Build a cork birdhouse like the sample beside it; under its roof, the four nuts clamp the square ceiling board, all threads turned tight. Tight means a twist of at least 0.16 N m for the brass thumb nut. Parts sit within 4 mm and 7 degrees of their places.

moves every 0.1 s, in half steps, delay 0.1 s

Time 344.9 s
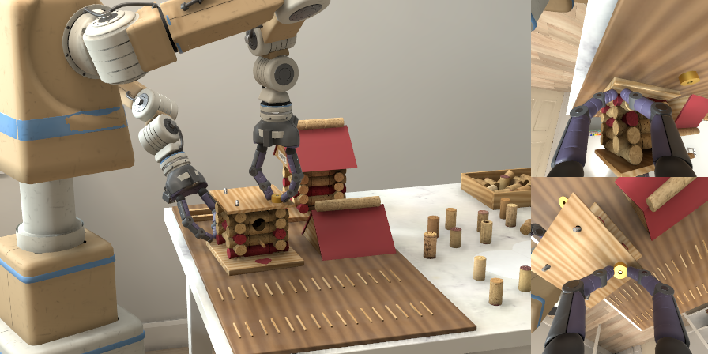C516 R504621655500600500588500452014t500486645i500517646e511521611 L471647672546576455571499571004t500510646i500489647e407579748

hold
R500500500500544500500
R500500500500578500500 Lt500503501
R501500498501560498500 Li500499501
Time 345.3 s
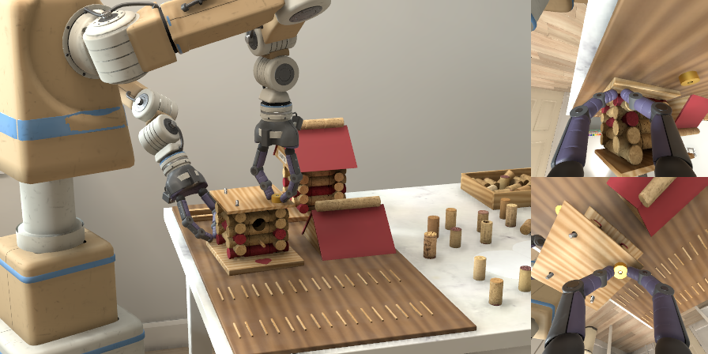C516 R504621655499600500572500431014t500486645i500517646e511522610 L471647672546576455571499571004t500510646i500490647e407579748

hold
hold
R500500500498504499500
hold
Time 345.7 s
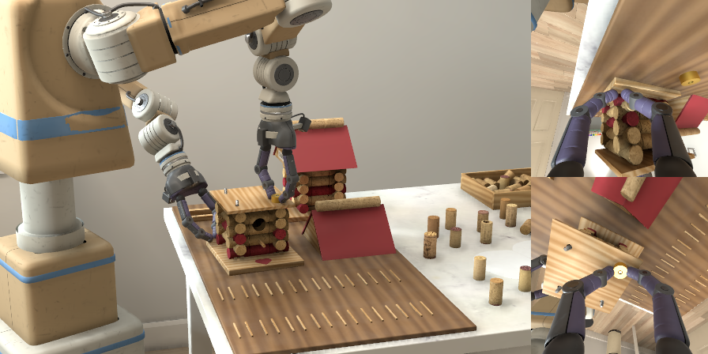C516 R504621655500600500565500424014t500485645i500517646e511522610 L471647672546576455571499571004t500511646i500490647e407579748

hold
R501500498500542500500
R501500498500576500500
R501500498500560500500
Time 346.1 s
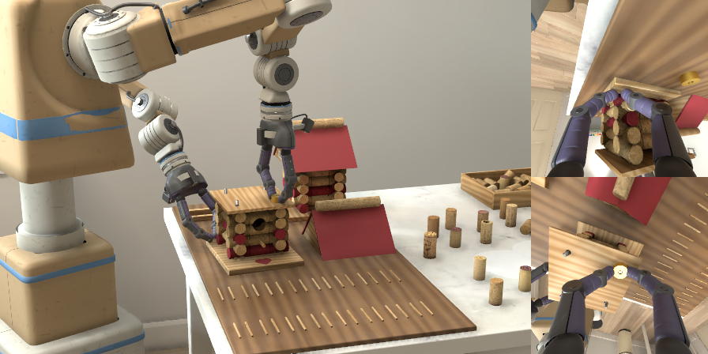C516 R504621655500600500544500410014t500485645i500517646e512524610 L471647672546576455571499571004t500511646i500490647e407579748

R501500498501526498500
Li500498501
hold
R500500497500510500500
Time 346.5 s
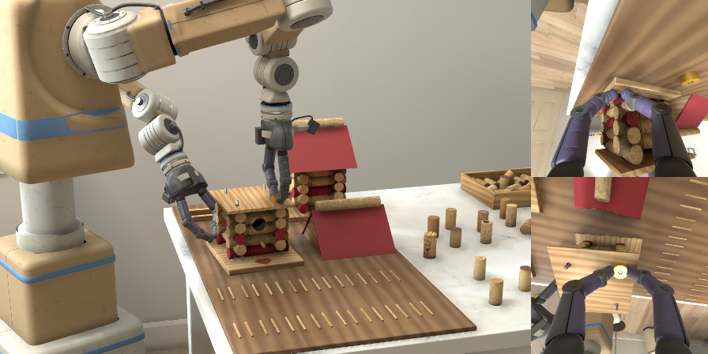C516 R504621655500600500535500406014t500485645i500517646e512524609 L471647672546576455571499571004t500511646i500490647e407579748

R500500497500544500500e498502506
R498500499500572500500
R498500499500556500500
R500500497500526500500
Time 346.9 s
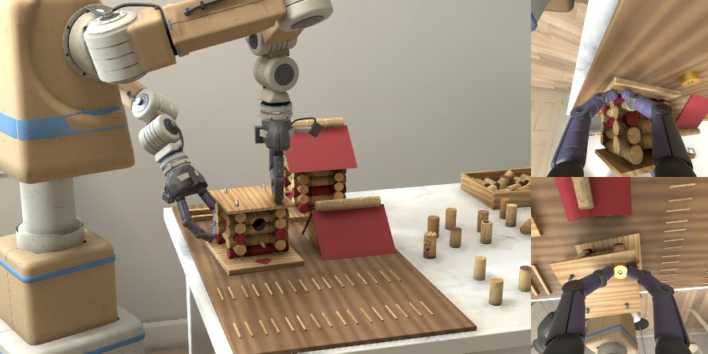C516 R504621655500600500502500400014t500485645i500517646e512525609 L471647672546576455571500571004t500511646i500490647e407579748

hold
Lt500502502
R498500499500510500500
R498500499500544500500
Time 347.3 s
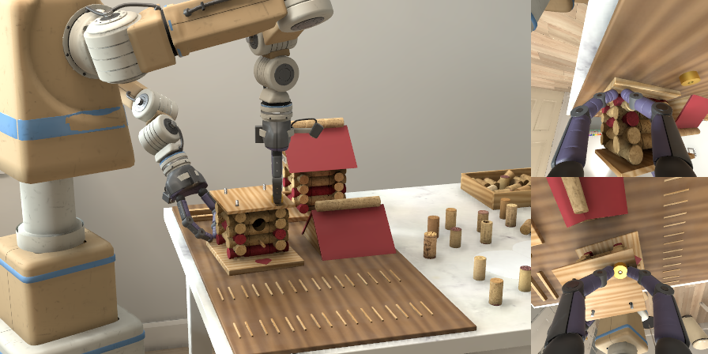C516 R504621655500600500498500400014t500485645i500517646e512525609 L471647672546576455571499571004t500510646i500490647e407579748

R498500499500572500500
R500500497498556499500
R498500499498526499500 Lt500503501
hold
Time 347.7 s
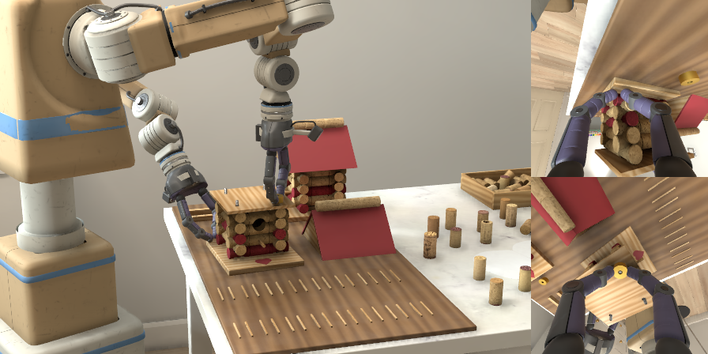C516 R504621655500600499464499407014t500485645i500517646e513526609 L471647672546576455571499571004t500510646i500490647e407579748

hold
R498500499500542500500
R498500499500576500500
R498500499501560498500 Li500499500
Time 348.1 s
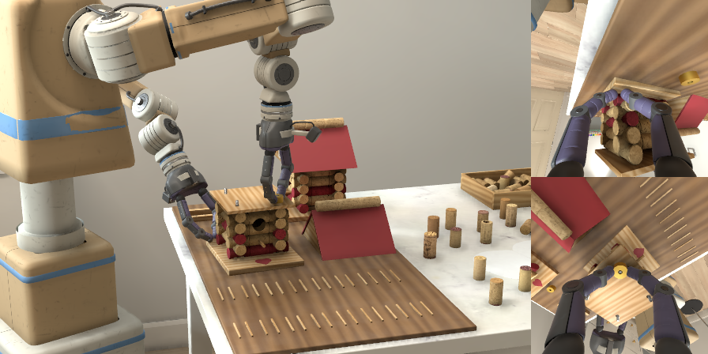C516 R504621655500600499441499419014t500485645i500517646e513527609 L471647672546576455571499571004t500510646i500490647e407579748

hold
R498500499500508500500 Lt500503501
hold
R498500499500510500500
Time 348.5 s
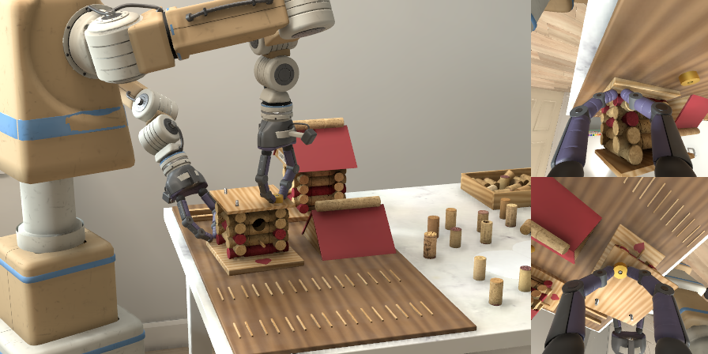C516 R504621655500600500434500425014t500485645i500517646e513528608 L471647672546576455571499571004t500510646i500490646e407579748

R498500499500544500500
R498500499500572500500e501504498
R498500499500556500500
R497500498500526500500 Li500499501
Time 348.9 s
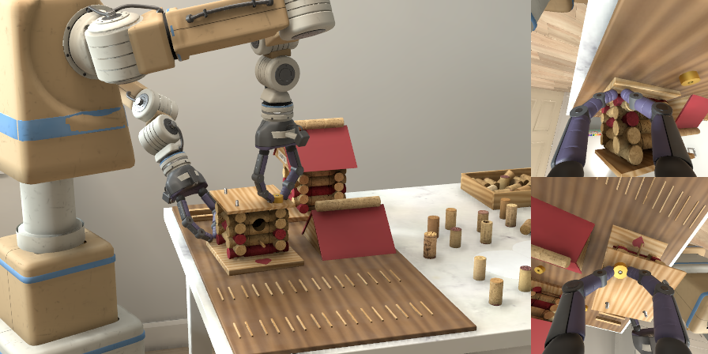C516 R504621655499600500413499451015t500485645i500517646e513528608 L471647672546576455571499571004t500510646i500490646e407579748

hold
hold
R497500500498544499500
R497500500498576499500e501504506
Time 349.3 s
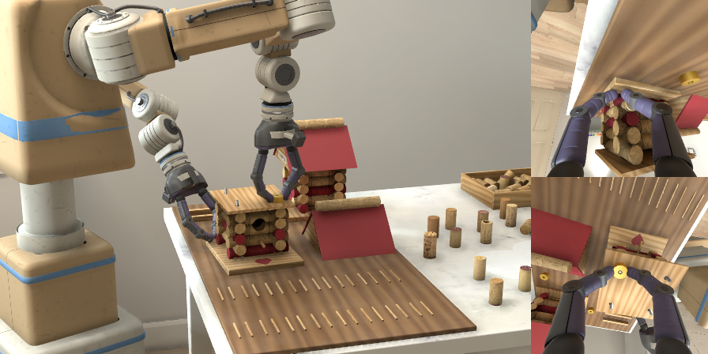C516 R504621655500600499407499463014t500485645i500517646e513529608 L471647672546576455571499571004t500511646i500490646e407579748

R498500499501560498500
R497500500501526498500
hold
R497500500
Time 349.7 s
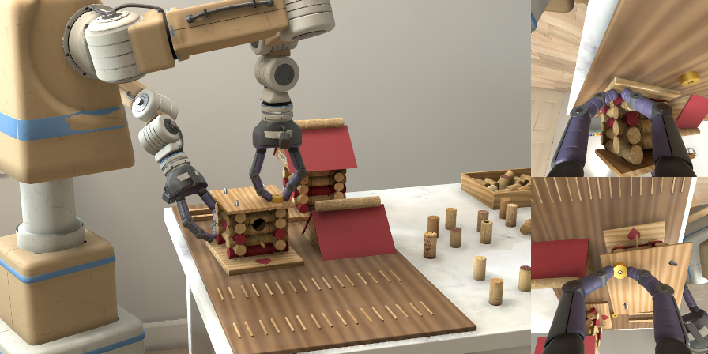C516 R504621655500600500401500488015t500485645i500516646e513529608 L471647672546576455571499571004t500511646i500490646e407579748

R497500500500510500500
R497500500500544500500
R497500500500572500500e500498500
R497500500500558500500
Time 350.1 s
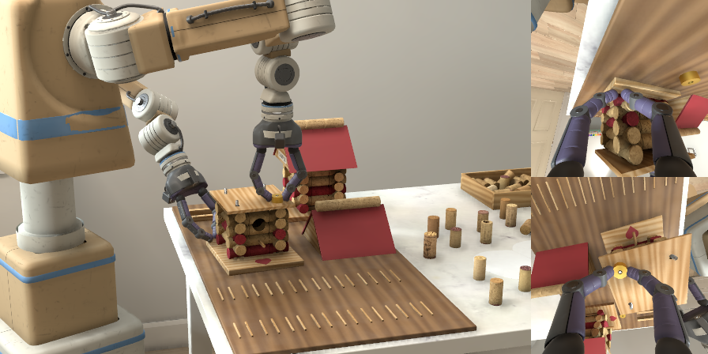C516 R504621655499600500401500514015t500485645i500516646e513529608 L471647672546576455571499571004t500511646i500490646e407579748

hold
Lt500502502
hold
R497500500501512498500
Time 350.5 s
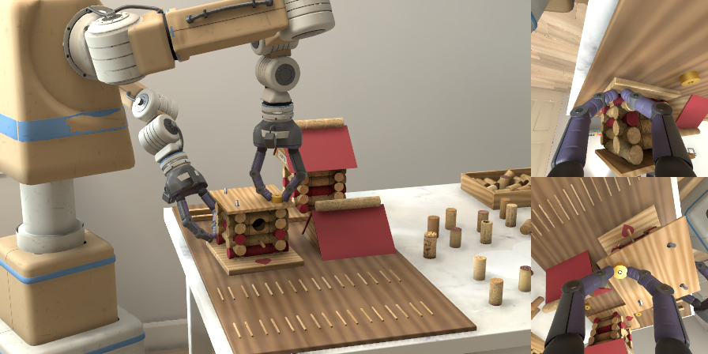C516 R504621655499600499403500523015t500485645i500516646e513528608 L471647672546576455571499571004t500510646i500490647e407579748

R497500500501544498500 Li500499501
R497500500500572500500
R497500498500558500500
Rt500519489i500472481
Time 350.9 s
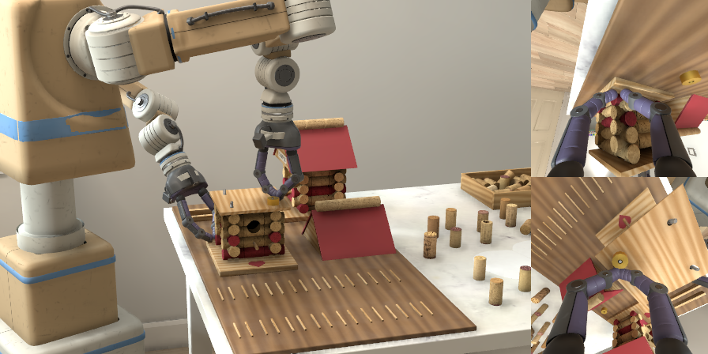C516 R504622655500600500417500555000t500495641i500503641e513530608 L471647672546576454571500571003t500509646i500490647e407579748

Rt500518491i500474484 Lt500504501
Rt500495505i500506506
Rt500484505i500517506
Rt500480503i500521504
R498498499t500482502i500518502
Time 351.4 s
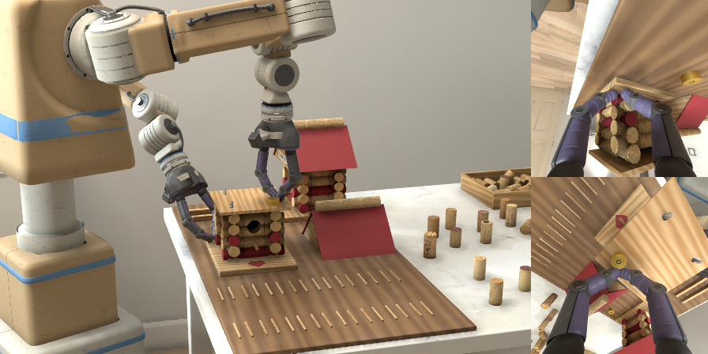C516 R504621655500600500418500557006t500488645i500511646e514530607 L471647672546576454571500571003t500510646i500490647e407579748

Rt500490501i500511501 Lt500504501
hold
Ri500504501
Rt500498500i500504501
Ri500505501
R497498500 Lt500503502
Ri500505501e497492508
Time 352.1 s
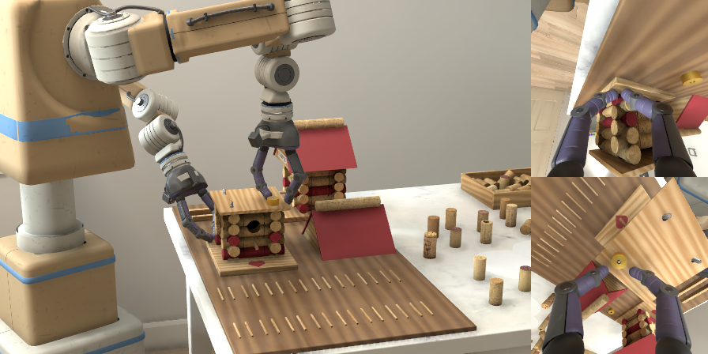C516 R504621655500600500418500557030t500475646i500522646e514530607 L471647671546576454571500571004t500511646i500491647e407579748

Ri500505501
R494498495e496490505
R491498488i500504501e498488496
R491498486
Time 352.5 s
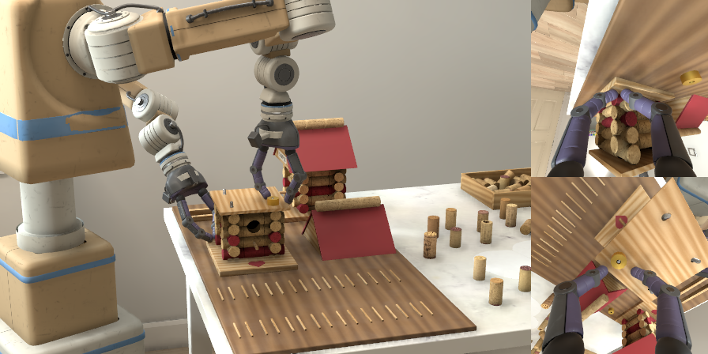C516 R504621654500600500418500557034t500474646i500525646e513527607 L471647672546576454571500571003t500510646i500490647e407579748

R489500484 Li500498500
R490500487i500501501
R492500491
hold
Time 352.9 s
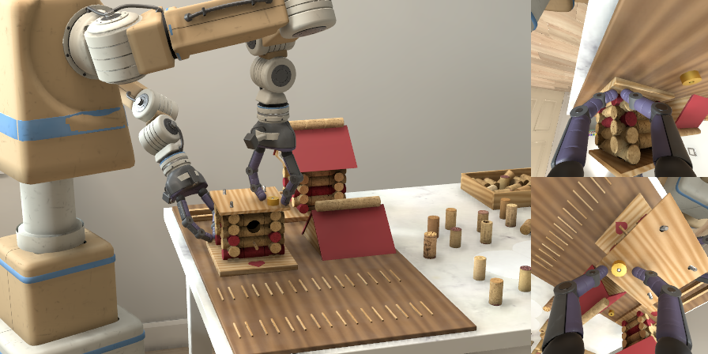C516 R502621652500600501418499557035t500474646i500526647e513527605 L471647672546576454571500571004t500510646i500489646e407579748

Ri500500501
Li500499501
Ri500500501 Lt500505502
R498500499498500499500t500504500i500495500 Li500500501
R498502496
Rt500504500i500494500
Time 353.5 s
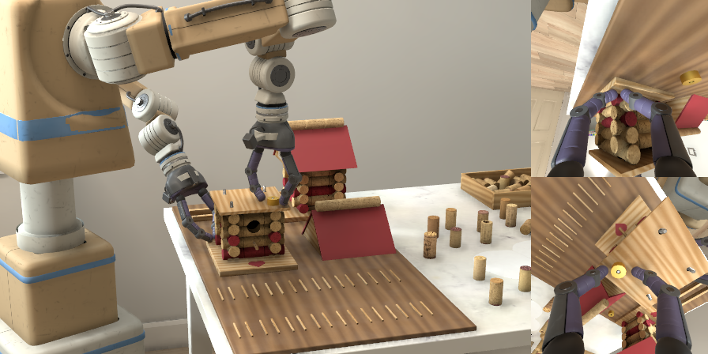C516 R502621651500600500418499557030t500477646i500524647e513527605 L471647672546576454571500571004t500510646i500490647e407579748

R499502494t500504500i500494500
R501502496498498499500t500504500
R500502497t500504500i500495500
Rt500504500i500495500
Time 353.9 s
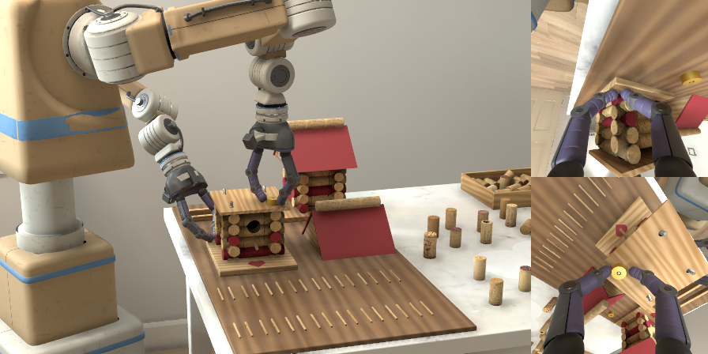C516 R501621651500600500418499557023t500481646i500521647e513527605 L471647672546576454571500571003t500510646i500490647e407579748

Rt500499500i500495500
R498502499498492499500i500495500 Lt500505501
R498502499500464500500i500495500
R500500497500440500500i500495500
R500500497498454499500t500502499i500498499
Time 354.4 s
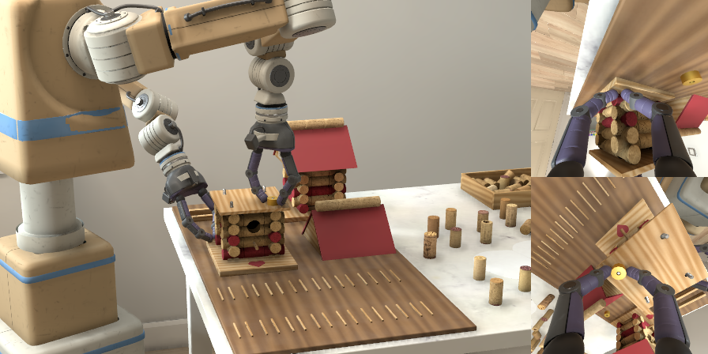C516 R501621651499600500409499542020t500480646i500517646e513527605 L471647671546576454571500571004t500511646i500491647e407579748

R500500500498478499500t500506498i500494497
Rt500510497i500489496 Li500498501
Rt500510497i500487495 Lt500503502
Rt500506498i500490497
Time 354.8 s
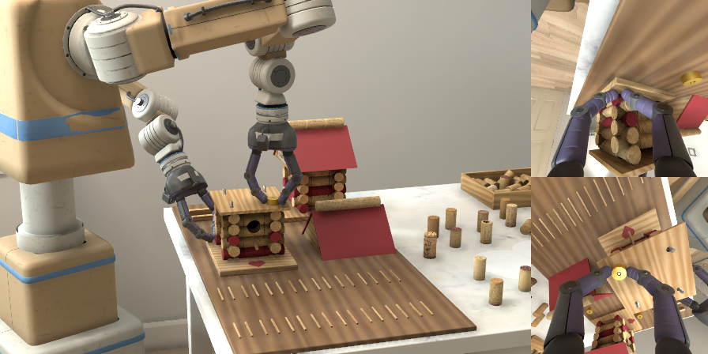C516 R502621651500600500404500528017t500482645i500516646e513527605 L471647672546576454571500571004t500510646i500490647e407579748

Rt500501499i500497499
Rt500498500i500501500 Li500498501
Rt500496500i500504500
Rt500494500i500506500
Rt500492501i500509501
Rt500493501i500509501
